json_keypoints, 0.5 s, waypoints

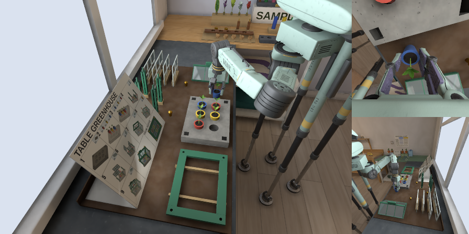R 458 -148 62, -9 -10 -99, 70 -71 1, 41. Base. Camera 939 649 750, -22 -69 -69, -94 33 -2
{"arm": {"points": [469.7, -136.2, 180.5, 436.9, -126.6, 61.4, 479.9, -170.3, 61.9]}, "base": [0.0, 0.0, 0.000]}

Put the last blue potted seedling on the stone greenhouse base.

{"arm": {"points": [468.5, -130.9, 204.4, 438.8, -125.5, 85.4, 476.2, -161.7, 85.8]}, "base": [0.1, 0.0, 0.000]}
